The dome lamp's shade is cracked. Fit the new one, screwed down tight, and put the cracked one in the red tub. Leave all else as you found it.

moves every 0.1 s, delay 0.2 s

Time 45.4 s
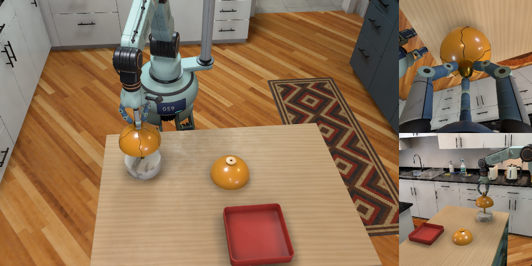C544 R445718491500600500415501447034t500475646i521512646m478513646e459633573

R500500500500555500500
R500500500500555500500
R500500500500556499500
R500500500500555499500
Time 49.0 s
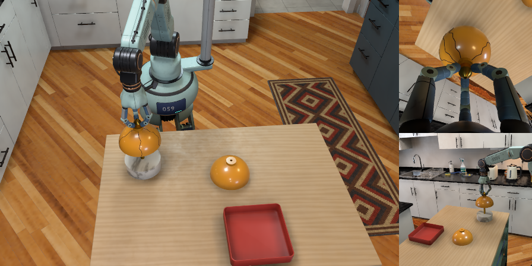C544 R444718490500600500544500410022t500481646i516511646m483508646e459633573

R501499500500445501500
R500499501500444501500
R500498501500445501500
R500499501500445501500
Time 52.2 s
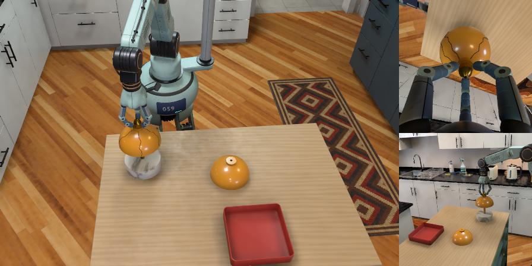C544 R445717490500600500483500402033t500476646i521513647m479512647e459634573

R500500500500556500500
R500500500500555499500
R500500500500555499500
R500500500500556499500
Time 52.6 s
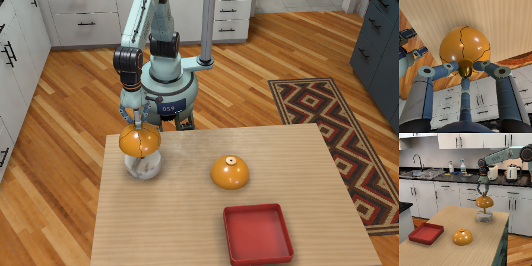C544 R445717490500600500416500446033t500476646i521513647m479512647e459634573

R500500500500555499500
R500500501500555499500
R500500501500555500500
R500500500500555500500
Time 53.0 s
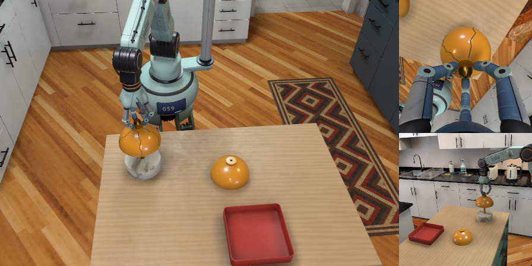C544 R445718491501600500404501527033t500476646i521513647m479512647e459633573

R500500499499555499500
R500500500499555499500
R500500500500552500500
R500500500500540500500
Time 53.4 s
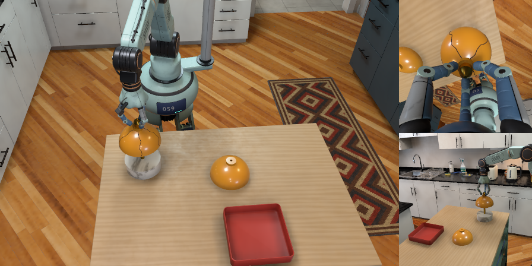C544 R445718491501600499456501590033t500476646i521513647m479512647e459633574

R500500500500526499500
R500500500500512500500
R500500500500503500500
hold
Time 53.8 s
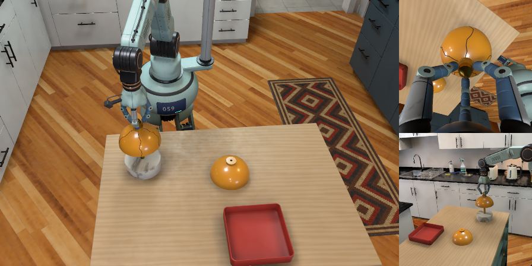C544 R444718491500600499497501600033t500476646i521513647m479512647e459633574

hold
R500500500500497500500t500504500i496497500m504498500
R500500500500492500500
R500500500500482500500t500504500i496497500m504498500
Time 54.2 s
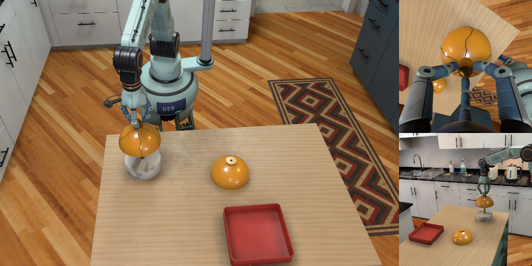C544 R445718491500600499496501600032t500476646i521513647m479512647e459633574

R500500500500471501500i495497500m504497500
R500500500500459501500t500499500i495497500m505497500
R500500500500449501500t500503499i495497498m505497498
R500500500500445501500t500508497i491493494m510496495
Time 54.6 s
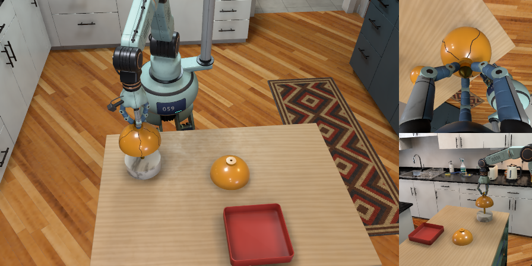C544 R445717491500600500455500589025t500479647i517511648m483509647e459633574

R501500499500444501500t500512495i487490491m514494492
R501499499500445501500
R500499500500445500500
R500499500500444500500t500509496i488489493
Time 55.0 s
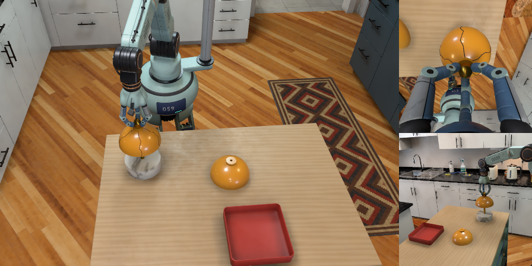C544 R444718491500600500404500527022t500481646i516511646m484509646e459633573

R501499500500445501500
R501499500500445501500
R501499500500445501500
R501498500500444501500
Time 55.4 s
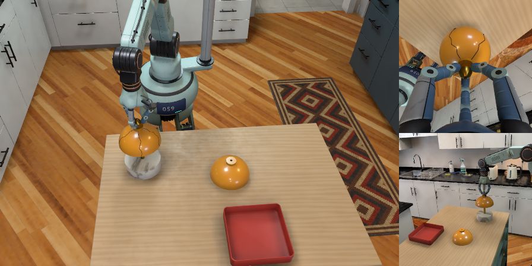C544 R444718490500600500415500447022t500481646i516511646m484509646e459633573

R501498500500445501500
R501499500500445501500
R501499500500445501500i489488493m514495493
R501499500500445501500
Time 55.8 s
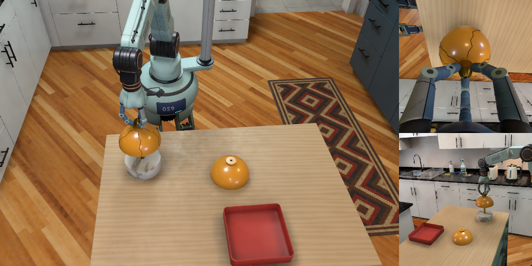C544 R444718490500600500483500401022t500481646i516511646m484509646e459633573

R500499500500445501500
R500498501500444501500
R501498501500444501500
R501499501500445501500
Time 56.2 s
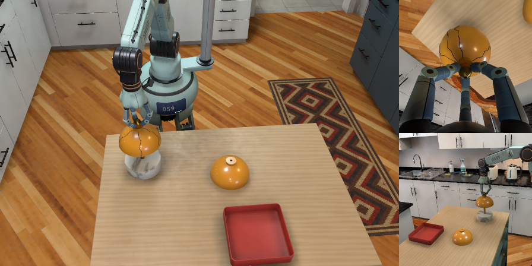C544 R445718490500600500562500421022t500480646i517510646m484509646e459633573

R500499501500445501500
R500498501500445501500
R500498501500445501500
R500499501500444501500
